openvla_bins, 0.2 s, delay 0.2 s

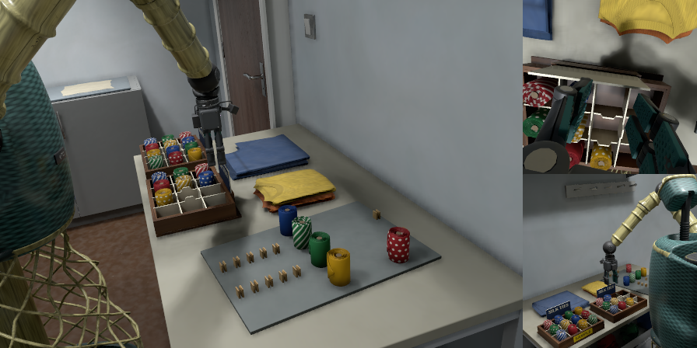R -131 -54 1314, 10 91 41, 15 39 -91, 54. Base. Camera 630, -9 -91 -41

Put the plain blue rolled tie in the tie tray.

160 142 95 130 153 139 141 128 128 128
